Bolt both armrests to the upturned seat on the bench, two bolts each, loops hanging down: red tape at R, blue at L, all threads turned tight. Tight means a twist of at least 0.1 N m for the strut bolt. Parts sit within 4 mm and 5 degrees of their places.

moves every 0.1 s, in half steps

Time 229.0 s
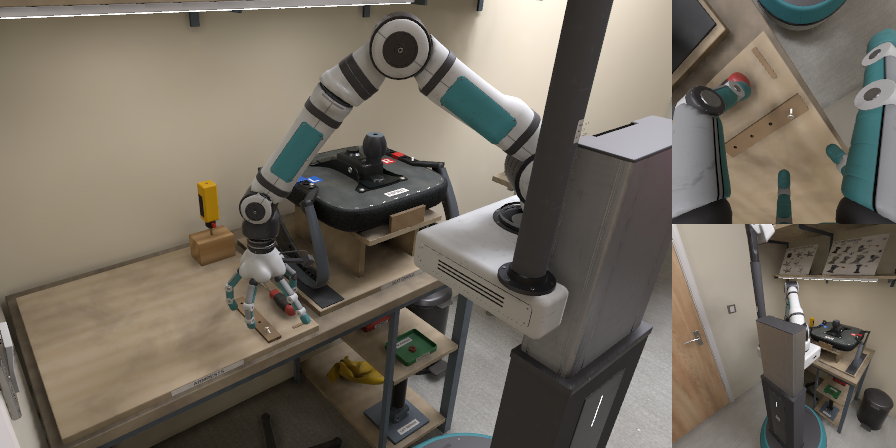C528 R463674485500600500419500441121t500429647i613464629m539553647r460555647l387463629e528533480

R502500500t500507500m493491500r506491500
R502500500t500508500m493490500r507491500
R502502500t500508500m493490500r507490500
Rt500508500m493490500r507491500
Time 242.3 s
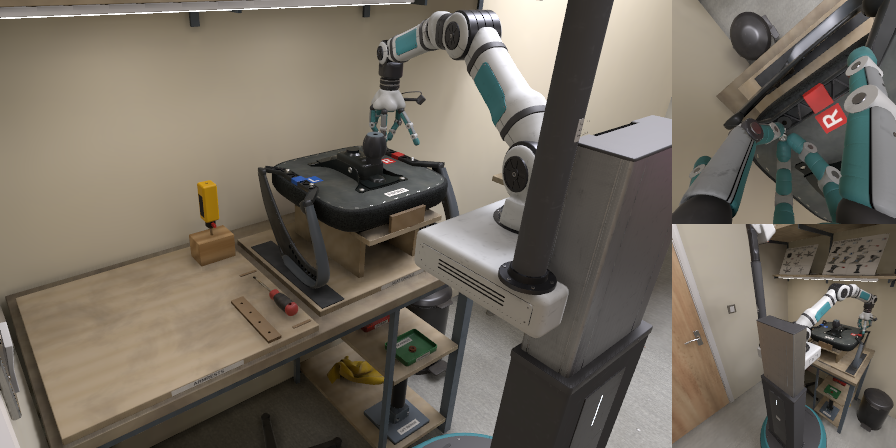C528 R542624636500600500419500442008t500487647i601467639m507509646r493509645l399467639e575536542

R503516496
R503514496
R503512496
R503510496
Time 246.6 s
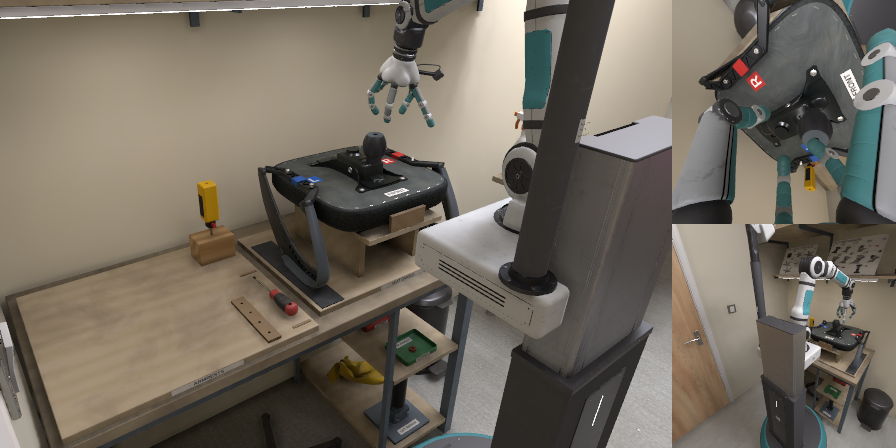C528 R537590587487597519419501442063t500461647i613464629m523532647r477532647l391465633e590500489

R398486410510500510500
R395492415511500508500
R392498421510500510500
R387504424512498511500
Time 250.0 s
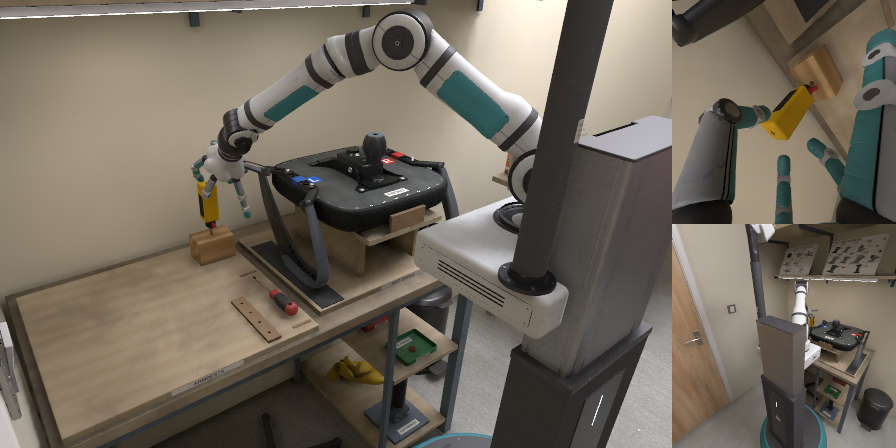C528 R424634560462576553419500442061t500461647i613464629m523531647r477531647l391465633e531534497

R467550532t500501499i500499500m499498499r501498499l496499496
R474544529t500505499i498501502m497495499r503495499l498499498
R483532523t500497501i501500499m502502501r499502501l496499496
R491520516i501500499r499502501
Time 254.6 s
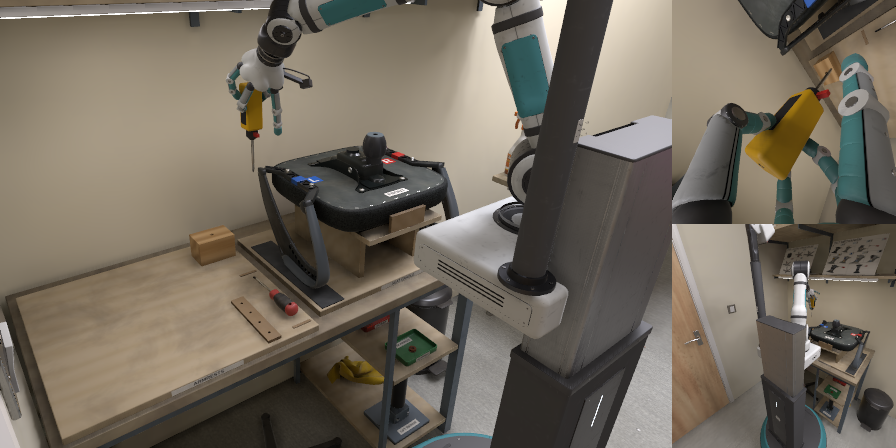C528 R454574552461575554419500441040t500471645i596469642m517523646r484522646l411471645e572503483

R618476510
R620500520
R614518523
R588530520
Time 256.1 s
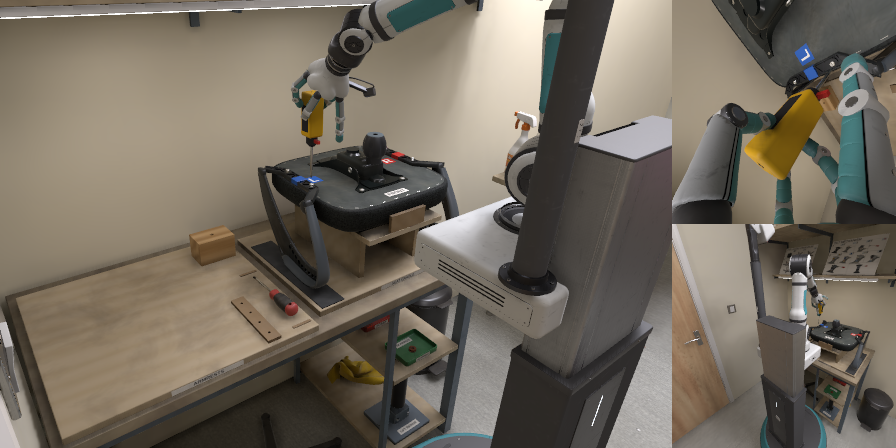C528 R487581557461575554419500442040t500471645i596469642m517522645r484522646l411471645e594498476

R504500501
hold
hold
hold
R504500503
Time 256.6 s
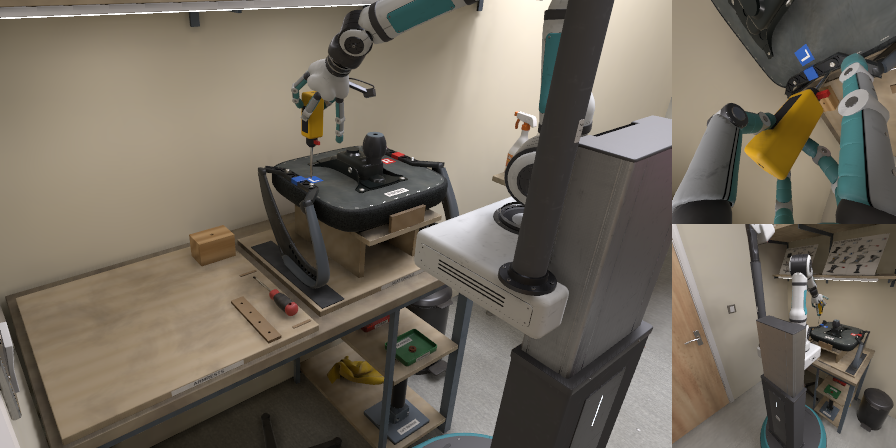C528 R487581557461575554419500442040t500471645i596469642m517522645r484522646l411471645e594498476

R505506507
R505508507t500529482m490476486r508475486
R504510503
R502508498
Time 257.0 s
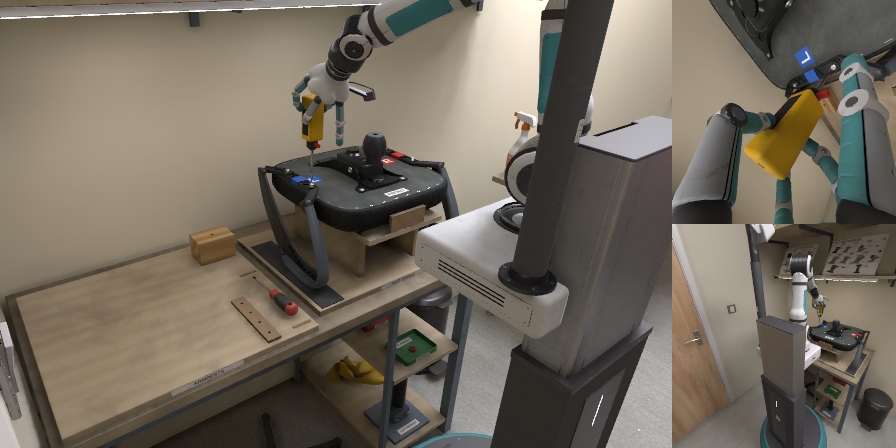C528 R487584558462575554419500442040t500471645i596469642m517522645r484522646l411471645e593498477

R502506498
R504504499
R504506499
R504508499
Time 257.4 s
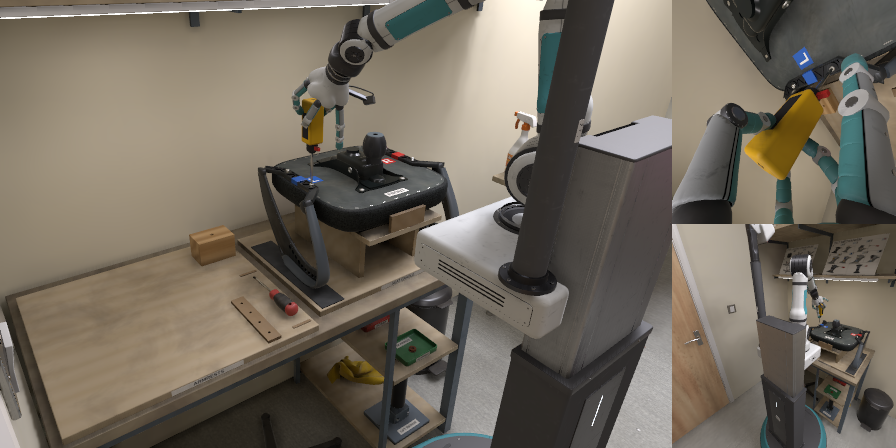C528 R487586558461575554419500442040t500471645i596469642m516522645r484522646l411471645e592498477

R504508499
R504508499t500528483m491476487
R504510499
hold
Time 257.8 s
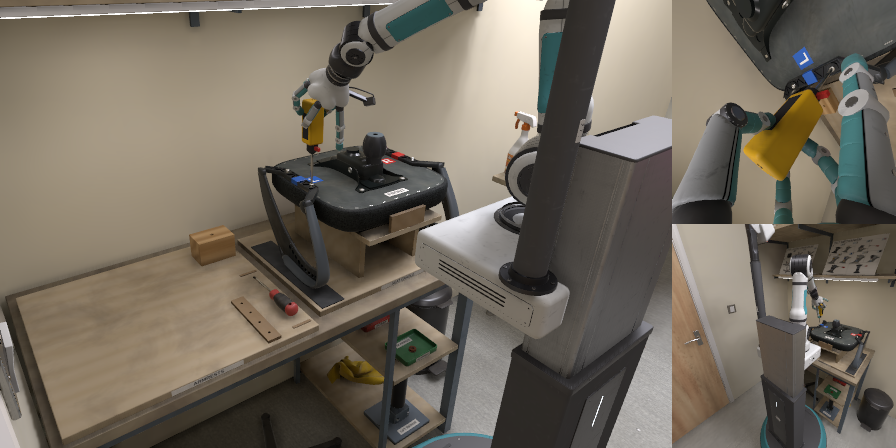C528 R487586558461575554419500442040t500470645i596469642m516522645r483521645l411471645e592498477

R504510501
hold
hold
Rm493476488
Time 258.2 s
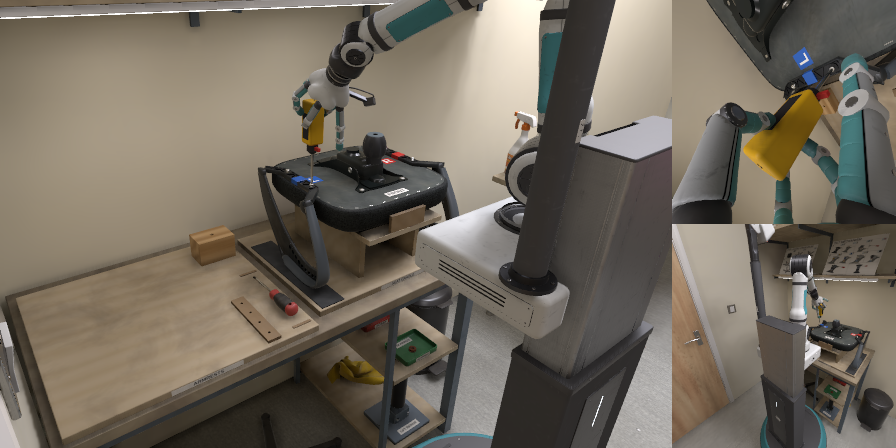C528 R487586558461575554419500441040t500470645i596469642m516522645r483521645l411471645e592498477

hold
hold
hold
hold
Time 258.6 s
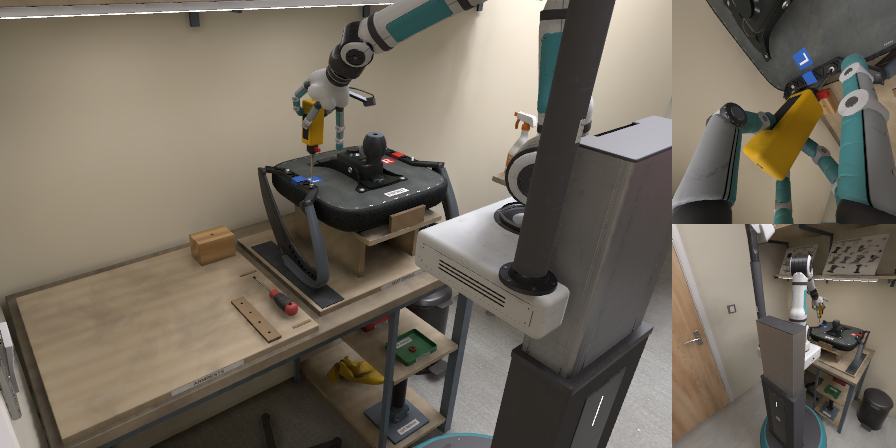C528 R487586558461575554419500441040t500470645i596469642m516522645r483521645l411471645e592498477

hold
hold
hold
hold
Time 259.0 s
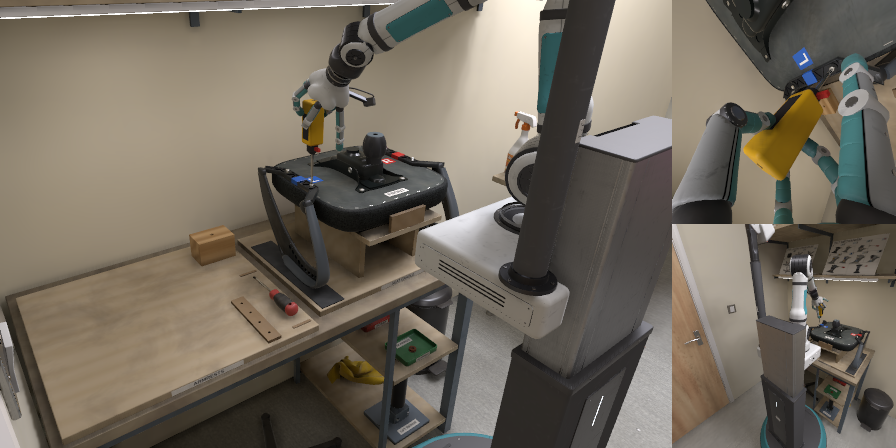C528 R487586558461575554419500442040t500470645i596469642m516522645r483521645l411471645e592498477

R502508500
R502510500
hold
hold
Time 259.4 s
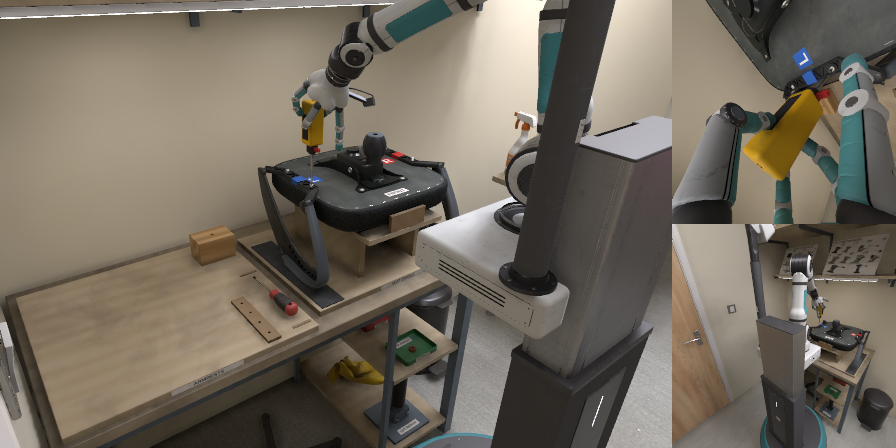C528 R487587558461575554419500441040t500470645i596469642m516522645r483521645l411471645e592498477

hold
R504510501t500529483m494476488r508476487
hold
R504510501
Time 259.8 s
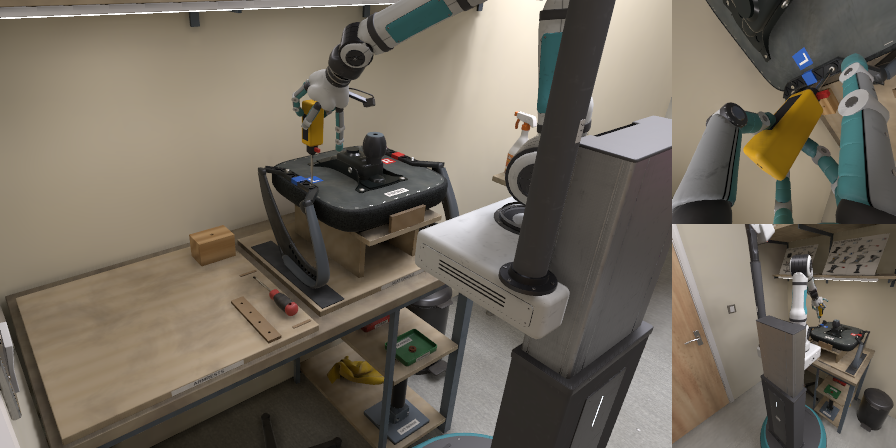C528 R487587558461575554419500441040t500470645i596469642m516522645r483521645l411471645e592498477

hold
R504510501
hold
R504510501
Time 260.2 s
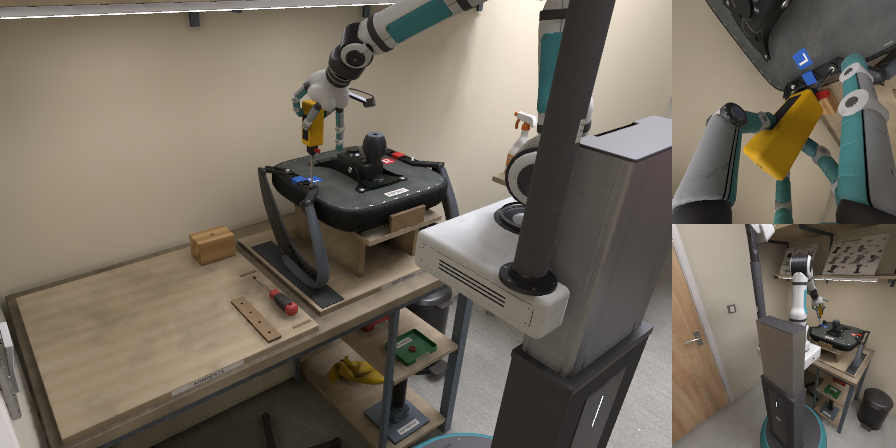C528 R487587558461575554419500441040t500470645i596469642m516522645r483521645l411471645e592498477

hold
hold
R504510501
hold
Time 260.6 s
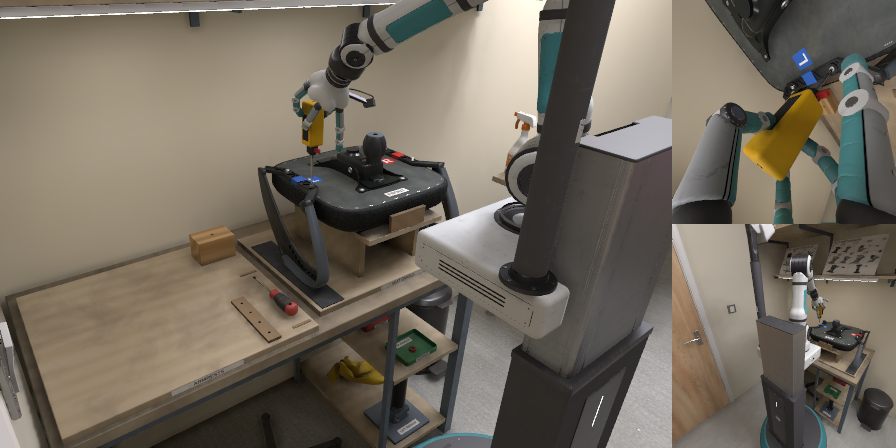C528 R487587558461575554419500441040t500470645i596469642m516522645r483521645l411471645e592498477

R504512501m495476488r508477487
hold
hold
hold
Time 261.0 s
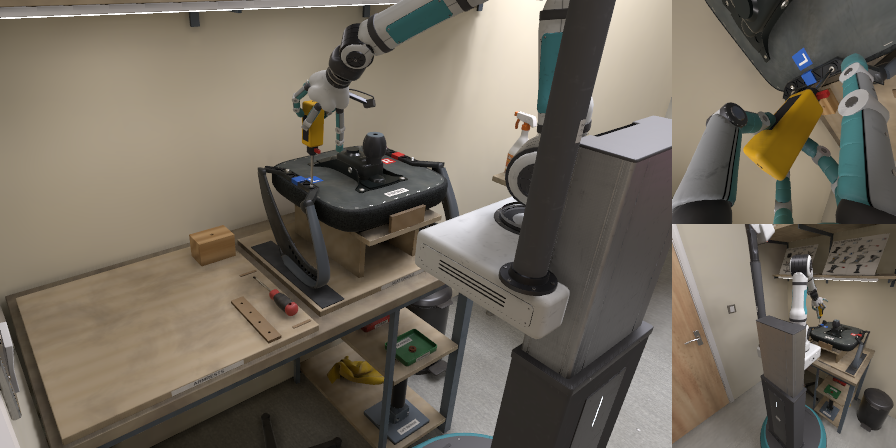C528 R487587558461575554419500441040t500470645i596469642m516522645r483521645l411471645e592498477

hold
hold
hold
R504512503
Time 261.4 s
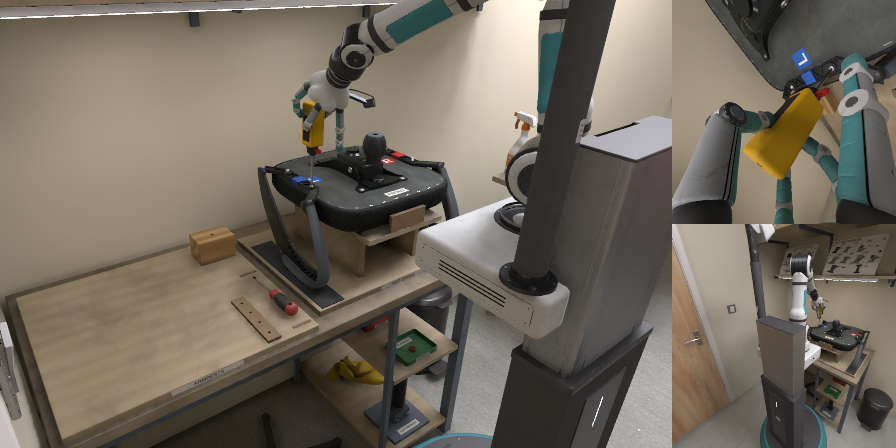C528 R487587558461574554419500441040t500469645i596469642m519520645r486521644l411471645e592498477

R504512503
Rt500531482m492480490r503477490
R505514505t500532481r500477491
Rm489483491r496478493
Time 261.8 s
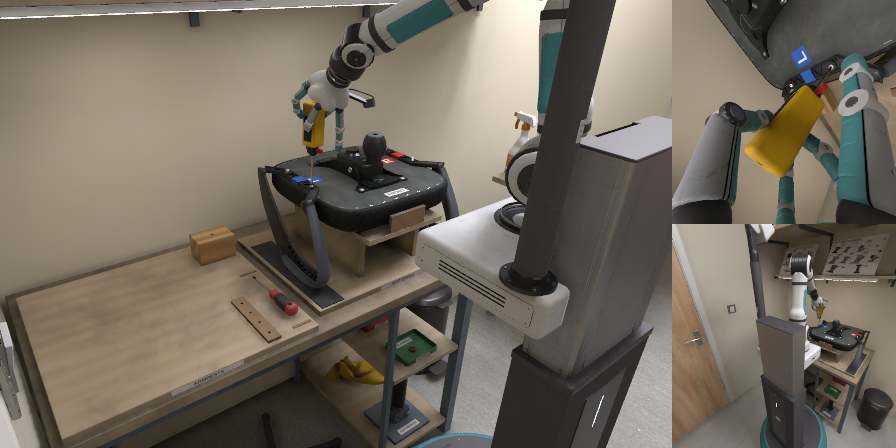C528 R487587557460574553420500440039t500467646i596469642m521517644r490521642l411471645e592498477

hold
hold
Rt500533480m489484491r495477493
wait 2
R505510505498492498500r494476492
R507506506498480498500
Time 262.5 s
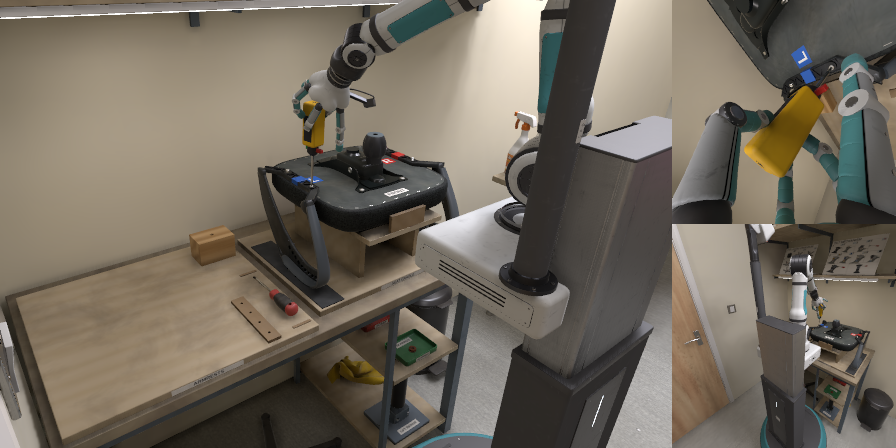C528 R487587557458574552423500437039t500468646i596469642m520518644r488521643l411471645e592498477

R507502506498478500500
R505498505498482500500
R503496505498490500500
R502492502
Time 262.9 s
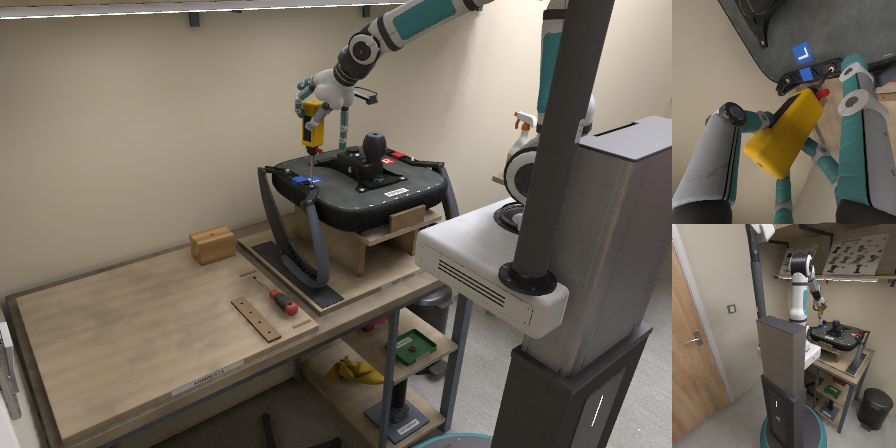C528 R487587558452575545432500427040t500469645i596469642m516521645r484521645l411471645e594498477

R504486501t501532480m494480490r499475489
R504480499
R502474498502506502500t501533479
R500466498502512500500t501532480
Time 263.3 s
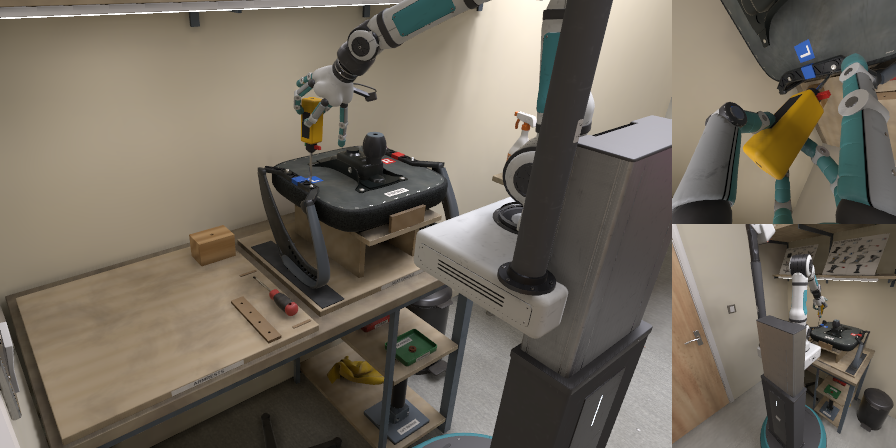C528 R487584558452575546431500427040t500470645i596469642m515522645r482520645l411471645e595498476

R493468505500520498500
R478462518502524498500t501531481m498478490r502476489
R463464541502520498500
R449472561502516498500
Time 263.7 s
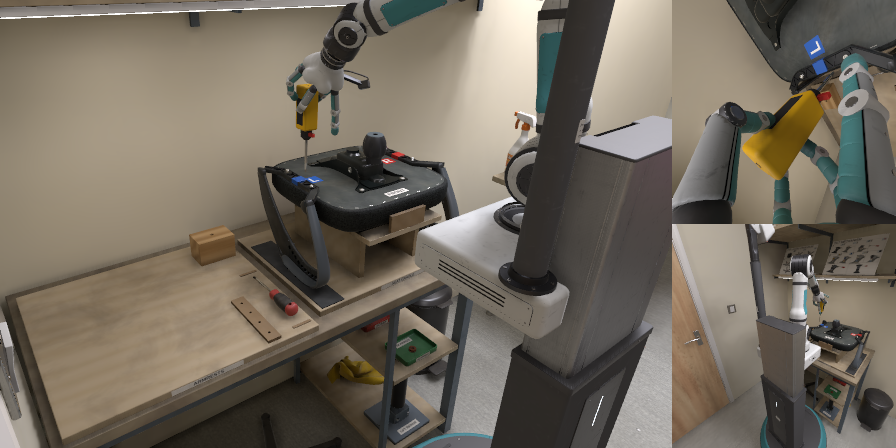C528 R482577563460575553421502438040t500470645i596469642m514522645r481520646l411471645e589499479

R444486574
R446500573
R460512557m499477490r503477489
R474520538
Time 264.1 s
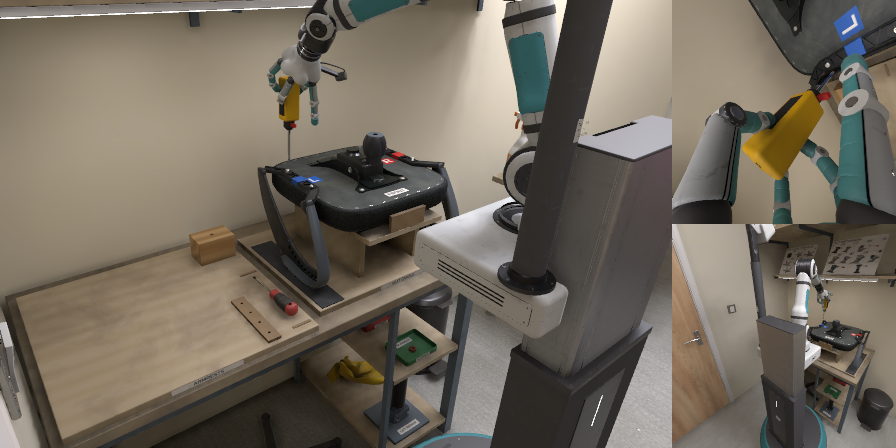C528 R471577577463575555419503442040t500470645i596469642m514522645r481520646l411471645e575502489

R489520516
R499516504
R502506500
hold
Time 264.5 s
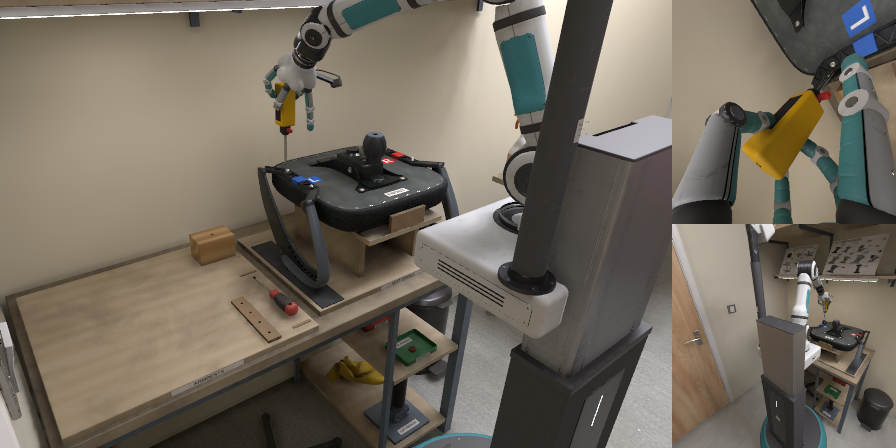C528 R468582580463575555419503441040t500470645i596469642m514522645r481520646l411471645e572504491

Rm500477489
hold
hold
R509500506
R514506513m500476490r504478490
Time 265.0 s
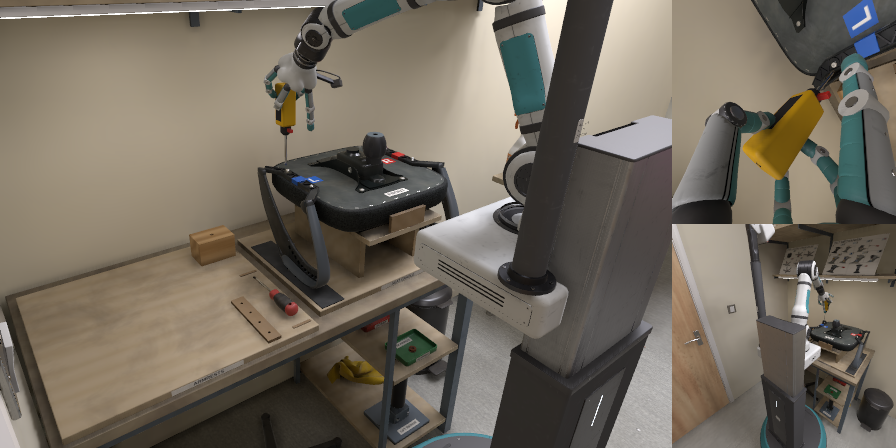C528 R469582581463575555419503441040t500470645i596469642m515522645r482520646l411471645e572504491

R512508511
R507508504
R504508499
R502508498
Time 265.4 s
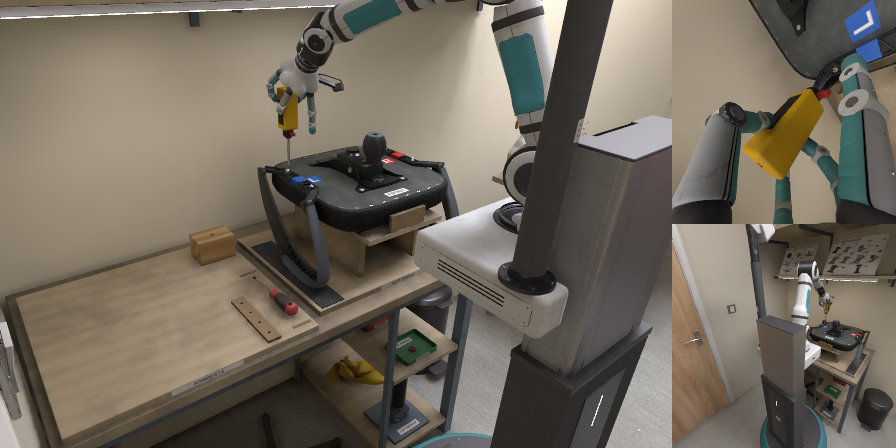C528 R470584582463575555419503441040t500470645i596469642m516521646r483521646l411471645e572504492

R502506498
R504506499
R506510499
R504514499m500476489
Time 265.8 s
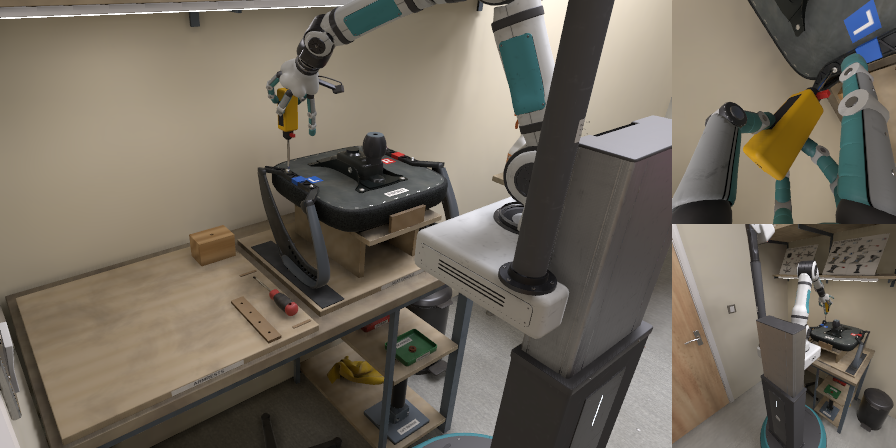C528 R470585582462574555419503441040t500470645i596469642m516521646r483521646l411471645e572504492

R504516501
R504518501
R504518501
hold
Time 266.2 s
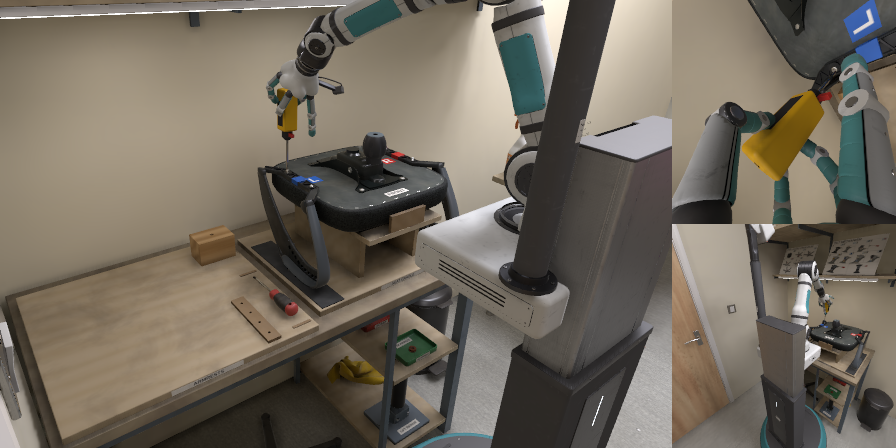C528 R470586582462574555419502441040t500470645i596469642m514522645r481520646l411471645e571504492

Rm503476490
hold
hold
hold
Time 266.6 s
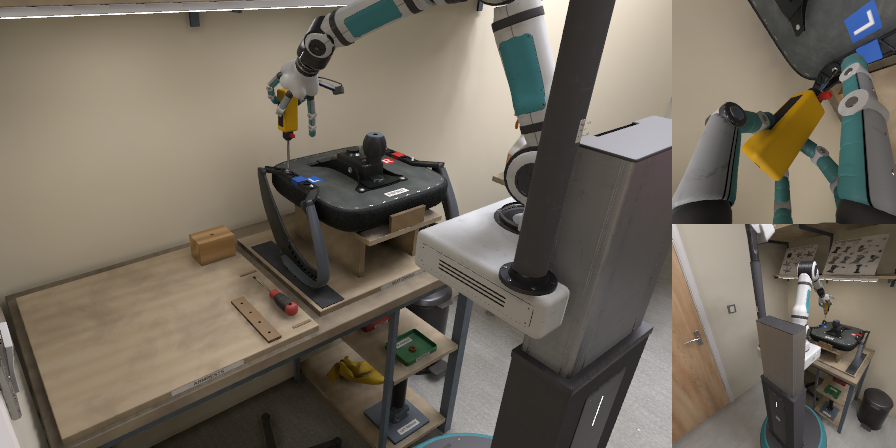C528 R470586582462574556419503441040t500470645i596469642m514522645r481520646l411471645e571504492

Rm503475490
hold
hold
hold
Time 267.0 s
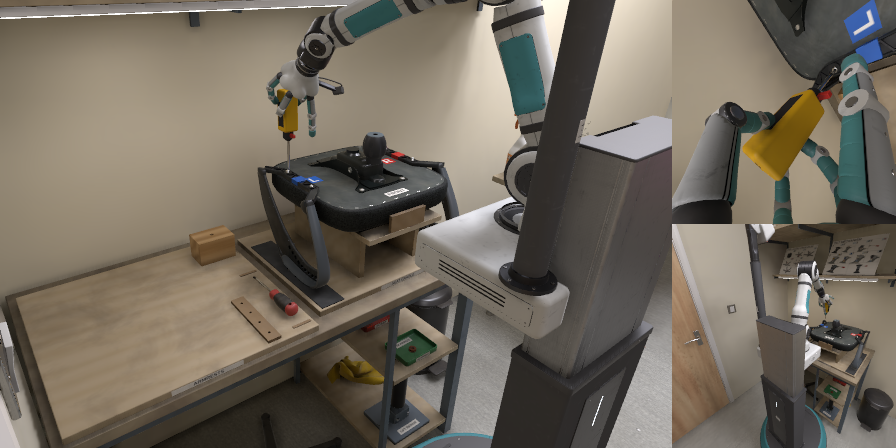C528 R470586582462574556419503441040t500470645i596469642m515521645r482520646l411471645e571504492

hold
Rm504475489r505479490
hold
R504510501
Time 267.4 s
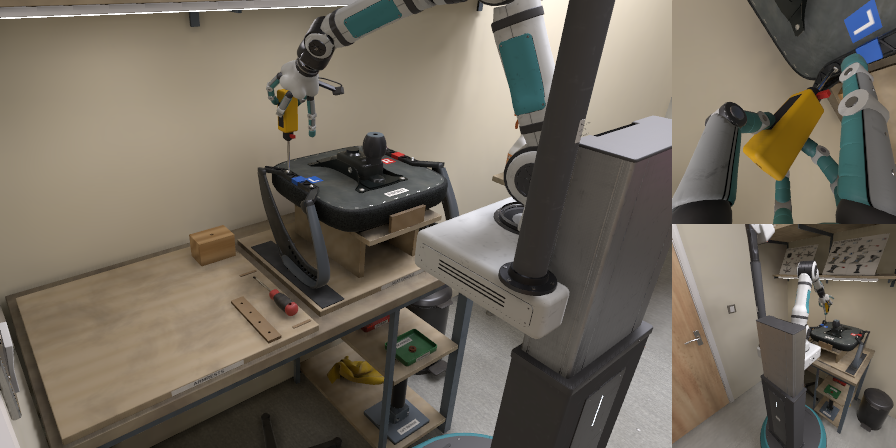C528 R470586582462574555419503441040t500470645i596469642m516521645r483521646l411471645e571504492

R504506501
R504498501
R506490501
R504482501
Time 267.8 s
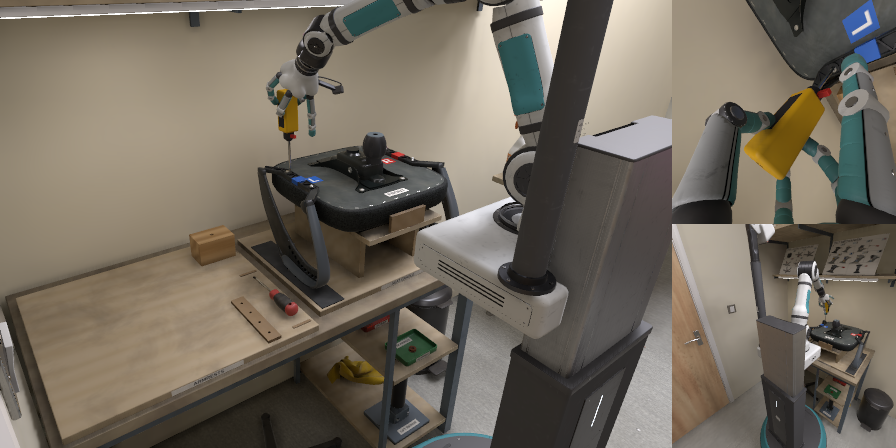C528 R470586582463575555419502441040t500470645i596469642m518520645r485522646l411471645e572504492

R501476496
R500478492m500477490r500477490
R501486494
hold
